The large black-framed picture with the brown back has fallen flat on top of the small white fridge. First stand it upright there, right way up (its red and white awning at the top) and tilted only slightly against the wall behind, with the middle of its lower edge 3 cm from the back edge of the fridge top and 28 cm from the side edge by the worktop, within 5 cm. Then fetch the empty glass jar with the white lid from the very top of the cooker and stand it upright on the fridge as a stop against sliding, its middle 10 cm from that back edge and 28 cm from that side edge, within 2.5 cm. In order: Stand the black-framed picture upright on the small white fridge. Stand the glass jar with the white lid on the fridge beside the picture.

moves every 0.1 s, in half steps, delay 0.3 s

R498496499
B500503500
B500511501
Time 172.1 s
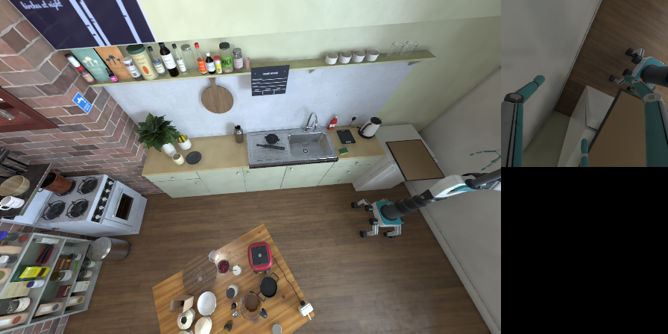C560 R999870469500600500400500500175t500404700i583548700m417548700e999808378

R495496497 B500521503
B500532505
B500542506
B500549506
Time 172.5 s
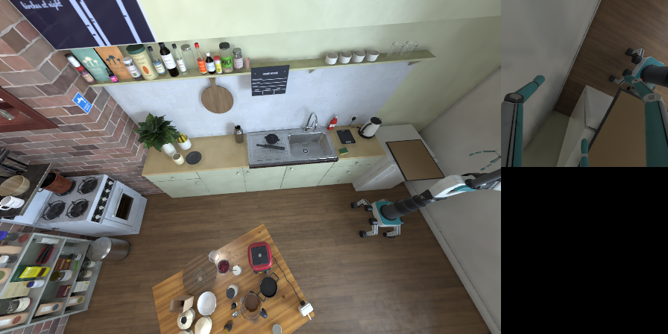C560 R999871470499600500400499500175t500404700i583548700m417548700e999808378

B500555507
B500560508
B500564508
B500566509
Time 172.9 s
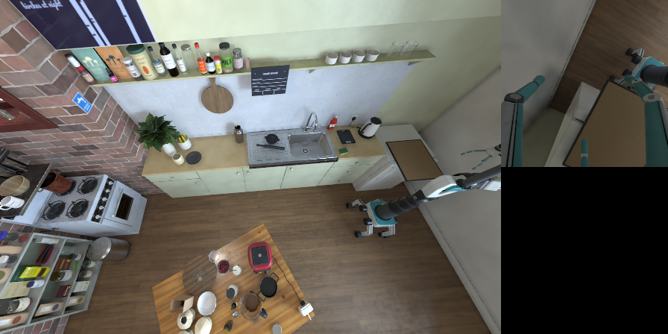C560 R999870472500600500400500498175t500404700i583548700m417548700e999808380

B500566509
B500564509
B500561508
B500556507
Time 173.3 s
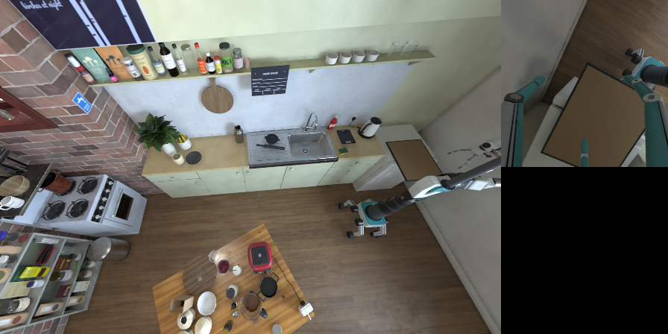C560 R999870475500600500400500495175t500404700i583548700m417548700e999808383

B500549507
B500542506
B500533504
B500523503
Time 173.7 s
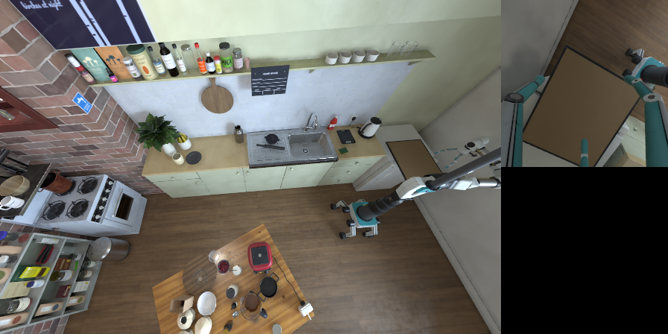C560 R974869477500600500400500493175t500404700i583548700m417548700e985808386

B500512502
hold
hold
hold
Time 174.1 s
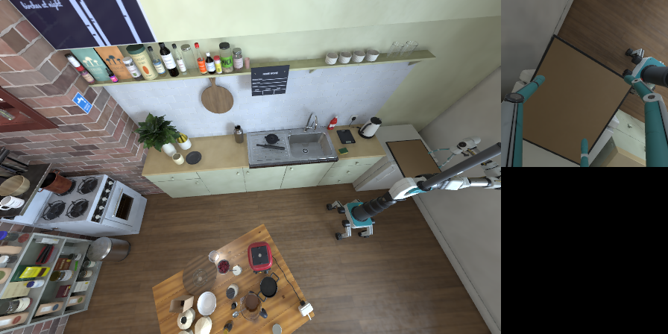C560 R960869478500600500400500492175t500404700i583548700m417548700e970807386

hold
hold
R491492496 B500500500
R495488497e499488496
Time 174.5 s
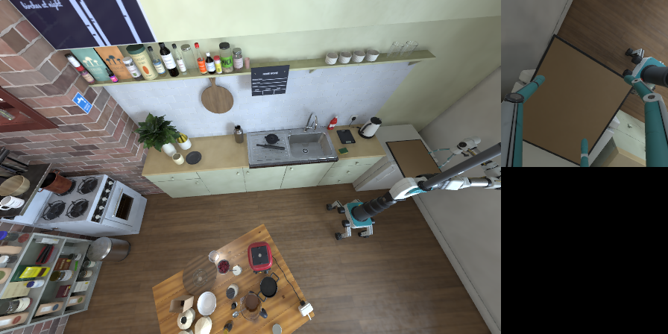C560 R962870478500600500400500492175t500404700i583548700m417548700e969807386

R497480497e497468497
R499466498e497448497
R497450497e497434497
R498436499e497428497
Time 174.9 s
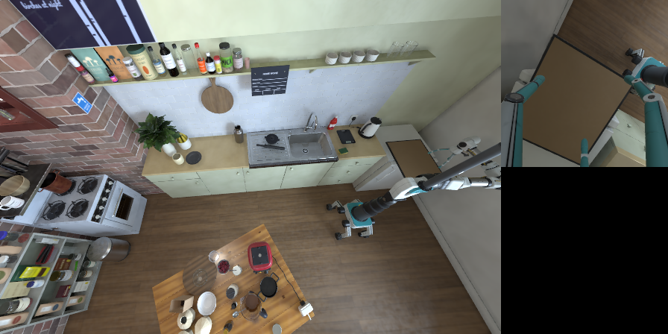C560 R961869478500600500400500491175t500404700i583548700m417548700e969807386

R498436499e498430499
R498438499e498434499
R498446499e498438499
R497452497e499442498
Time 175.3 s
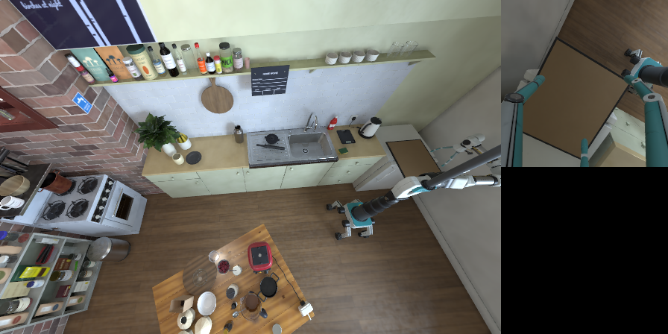C560 R961861478500600500400500491175t500404700i583548700m417548700e969797386

R497448497e499440498
R498446499e498438499
R498448499e498442499
R498454499e498446501
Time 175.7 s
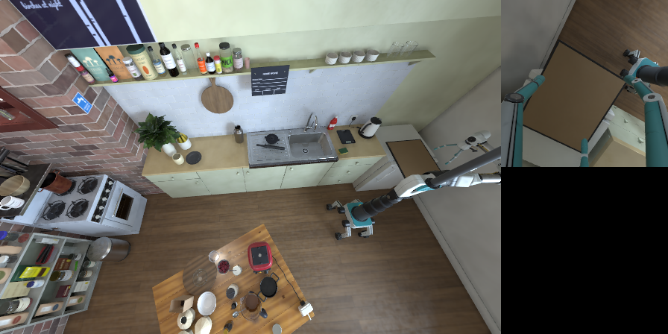C560 R961852478500600500400500491175t500404700i583548700m417548700e969786386

R498452499e499446498
R498448499e498440499
R496448499e498440499
R496450499e498440501
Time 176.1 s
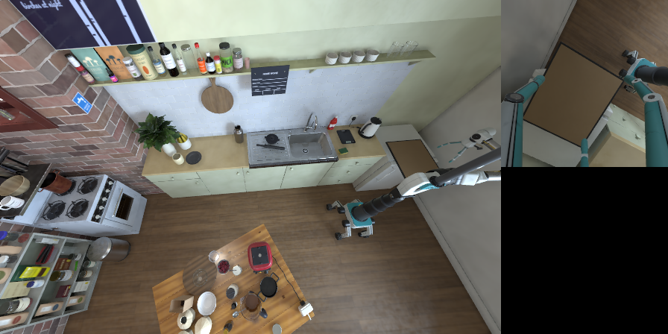C560 R961843478500600500400500491175t500404700i583548700m417548700e968776386

R497454497e498438499
R498460499e498440499
R498474499e498456499
Re498476501
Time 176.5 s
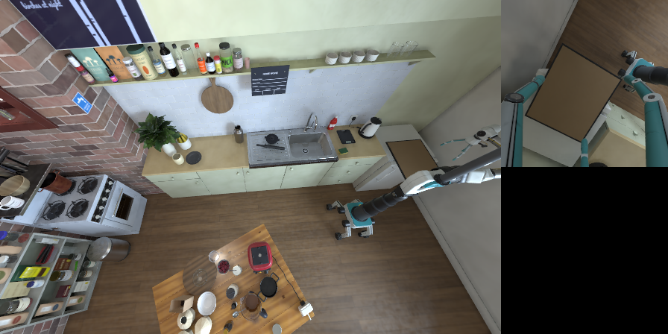C560 R961835478500600500400500491175t500404700i583548700m417548700e968766386

hold
hold
R498500499
R501520502502496491500t500506500i495497500m505497500
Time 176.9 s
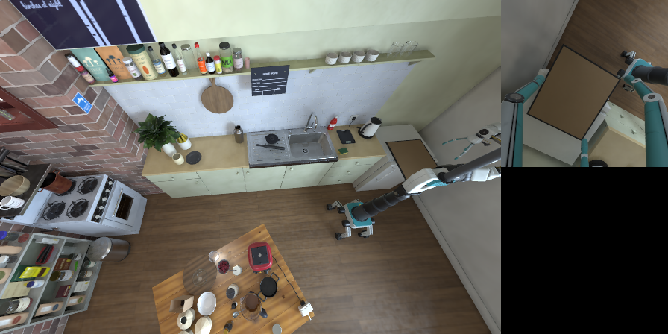C560 R961831478500600500400500491175t500404700i583548700m417548700e967757386

R506546507504492482500t500512500i490494500m510494500
R512574513505490472500t500512500i490494500m510494500
R516592521507488465500t500511500i491495500m509495500
R521612524510484460500t500511500i490495500m510495500
R523626525513482455500t500511500i491495500m509495500
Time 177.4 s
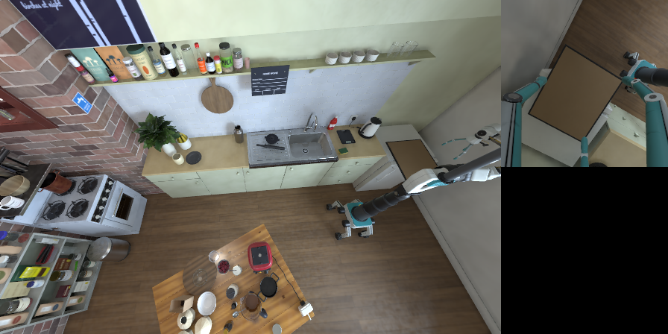C560 R962835478504600500401504490165t500411700i577544700m423544700e967757386

R519638518516478450500t500511500i491495500m509494500
R514644505517474448500t500511500i491494500m509494500
R504646482520470449500t500511500i491494500m510495500
R496642460522468451500t500511500i490494500m510495500
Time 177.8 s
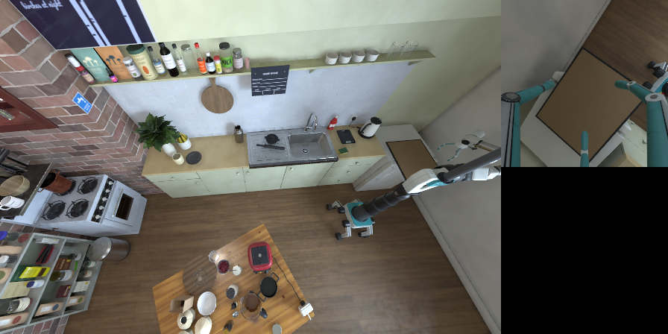C560 R967853483526596506405527482134t500427700i564537700m436537700e968759392

R490632430523464453500t500511500i490495500m510495500
R484620407523460455500t500511500i490495500m510494500
R482600383526458458500t500512500i490494500m510494500
R481582366527456462500t500512500i490494500m510494500
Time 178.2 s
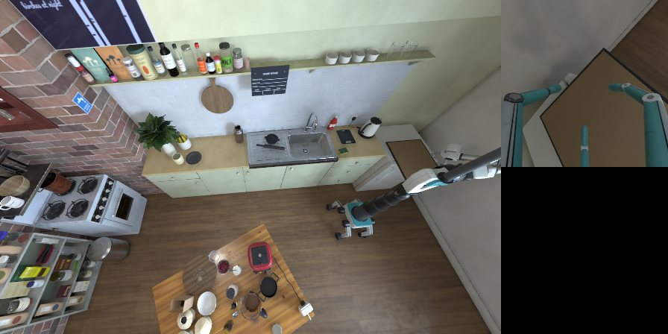C560 R972878483552583521422556472106t500442700i552530700m448530700e970767400

R482564354529454468500t500505500i490494500m510494500
R485552349530450472500t500505500i496497500m504497500
R488548352529448478500t500502500
R491548362528448482500t500508498i492496498m507496498
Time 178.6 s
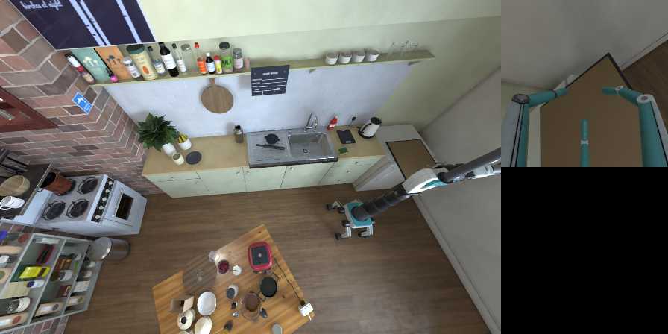C560 R971896466564562545447578467075t500458700i539522700m461523700e971779403

R492556382527450485500t500501500i498499500m502499500
R492564405524454488500
R492572436522460488500e469624477
R490578461520466489500
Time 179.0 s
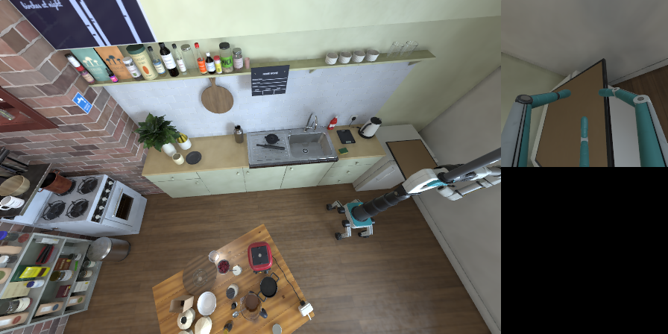C560 R969904442554543572470590469061t500463699i533518699m467519699e970794401

R487576491518472489500
R485570506513478488500
R486558516512484491500
R486544518508490492500
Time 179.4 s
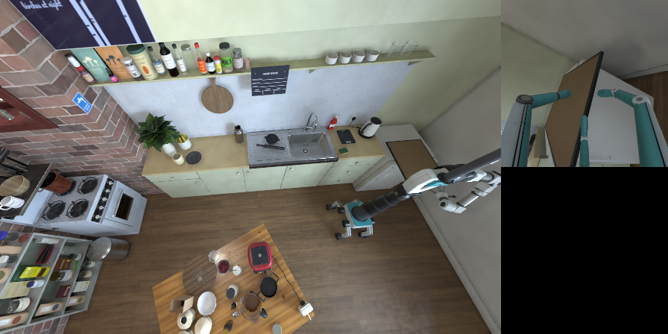C560 R967915430536528589484596476061t500463700i532518700m468518700e966815397

R491526515
R494510508501498498500
hold
hold
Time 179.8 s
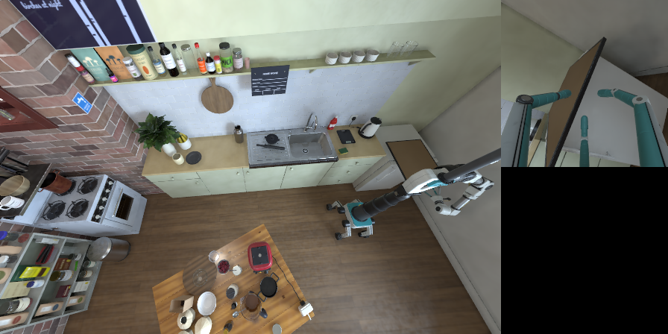C560 R964926432526518595492598483061t500463700i532518700m468518700e959829394

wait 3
R498496501
hold
hold
R497498530t500506500i495497500m505497500
R498502556
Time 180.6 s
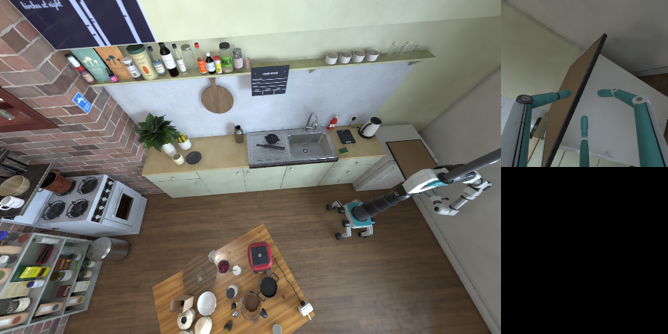C560 R963927433525518595493598484061t500463700i532518700m468518700e958831394

R499502581500502500500t500505500i495497500m505498500
R496502588t500507498i491495498m509495498
R493500584t500501500i499500500m501500500
R493498576
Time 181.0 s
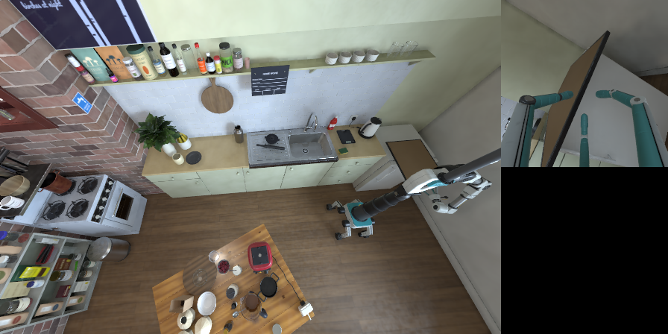C560 R964928439526517595493598484051t500468700i528516700m472516700e959830395

R494496564
R494496549
R495498528
R495498514
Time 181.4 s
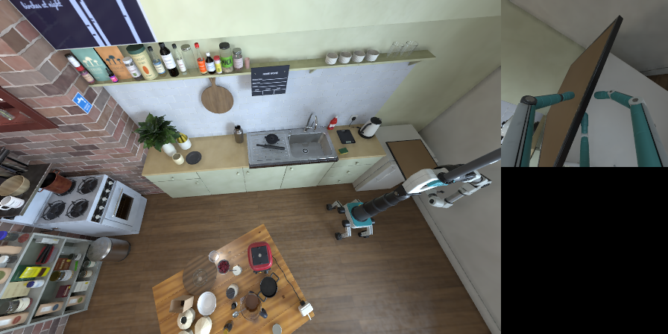C560 R963928453526517595493598484047t500470700i526515700m474515700e959829400

hold
hold
hold
Rt500506500i495497500m505497500
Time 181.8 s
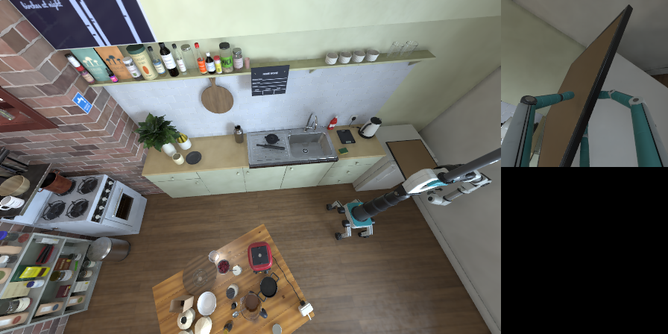C560 R962928458526518595493598484048t500470700i526515700m474515700e960828402

Rt500512500i490494500m510494500
Rt500513500i489494500m511493500
Rt500507500i494496500m506496500
Rt500510497i487492496m513493496
Rt500521491i474485488m526485488
Rt500530487i465480481m534479481
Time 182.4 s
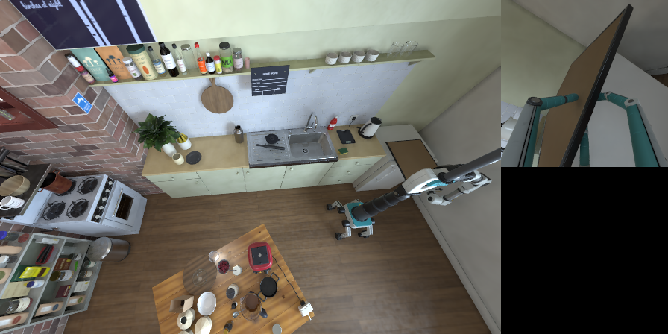C560 R962928458526518595493598484026t500481700i517510700m483510700e960828402

Rt500527489i474481485m526481485
Ri477482487m523482487
Rt500525490i478482487
R499492498498500499500m522482487
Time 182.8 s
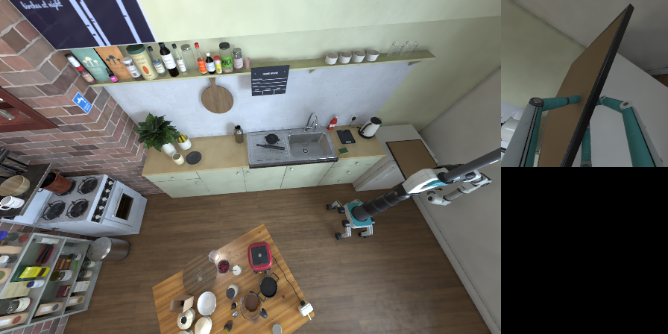C560 R963928458526517595493598484008t500486698i504507696m496507696e960828402

R499480498496500499500
R499464498493500498500
R501450498493500498500
R501440496491498496500
R501436496493498496500
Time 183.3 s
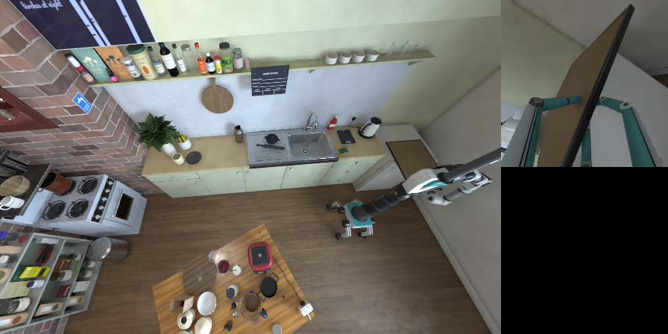C560 R962927458526518595493598483008t500486698i504508696m496508696e960827402

R500436494493498496500
R500440494495498497500
R501454496
R499472496
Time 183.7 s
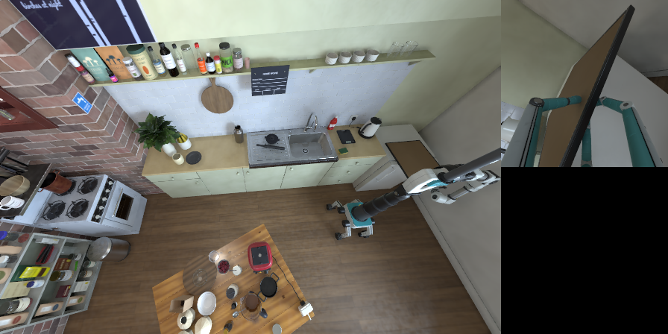C560 R963919458526523594495597478008t500487697i504508696m496508696e965816402

R497486497500500500500
hold
R498494499
Rt500523491
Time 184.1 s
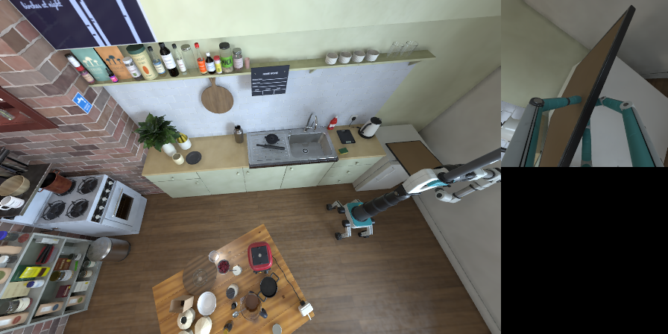C560 R964911457526525593496597475008t500487697i504508696m496508696e968807402

Ri479482488 B501500500
Rm521482488 B507500500
B519500500
B533500500
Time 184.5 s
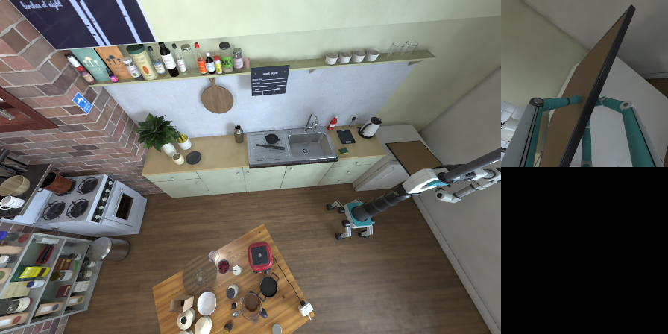C560 R963911457526525593496597475008t500487698i504508696m496508696e968807402

B544500500
R496498507 B553500501
B559500501
B561500500
